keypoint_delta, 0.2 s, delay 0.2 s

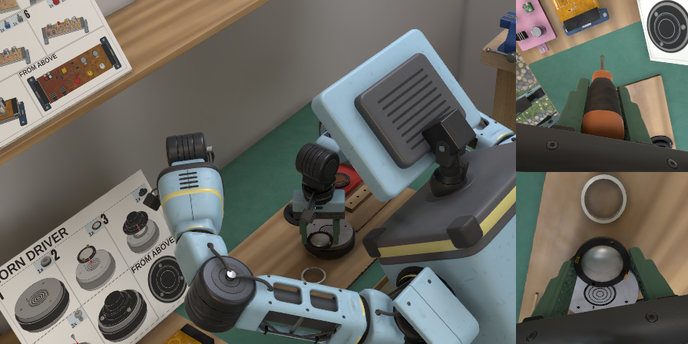R 43 1274 1442, 0 100 0, -100 -1 9, 58. L -196 1112 1275, 1 100 -1, -29 2 96, 29. Base. Camera 1360, -4 60 80, 100 7 0

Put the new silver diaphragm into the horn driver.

R522505559497499500506500499 L500500500508499472492500527 B500500500
